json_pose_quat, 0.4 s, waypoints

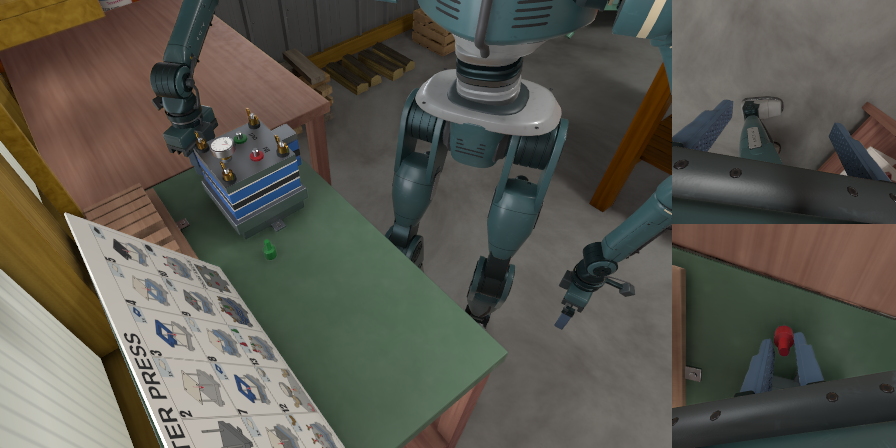R 351 -506 897, 0 0 -100, -100 -6 0, 23. L 97 327 495, -1 -1 -100, 99 -17 -1, 110. Camera 853 134 1533, -55 -35 -75, -46 88 -7
{"right": {"position": [0.351, -0.506, 0.897], "rotation": [0.002, 0.728, -0.685, 0.000], "gripper": 0.023}, "left": {"position": [0.097, 0.327, 0.495], "rotation": [0.001, 0.765, 0.644, -0.005], "gripper": 0.110}}

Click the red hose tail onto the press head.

{"right": {"gripper": 0.000}}
